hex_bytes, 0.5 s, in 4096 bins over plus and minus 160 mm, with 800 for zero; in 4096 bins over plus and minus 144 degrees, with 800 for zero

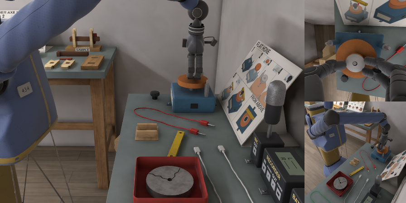R 166 405 1231, -2 99 12, -1 12 -99, 41, tips 0 -34 159, 15 30 161, -15 28 160. Base. Camera 538, 0 39 92, 100 0 0

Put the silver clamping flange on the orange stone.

7FF80B877800800800D48800800800800800800800800800800800800
